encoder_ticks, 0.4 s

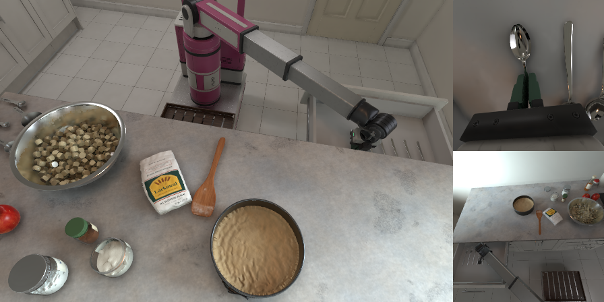R joints -50 92 253 282 10 -102 50, 584 824 23, -24 -2 -97, -2 100 -1, 6. Camera 1256 385 857, -54 -8 -84, -19 98 2
1477,3098,253,282,2166,890,2618,6

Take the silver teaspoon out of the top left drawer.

1466,3100,225,254,2204,964,2956,0
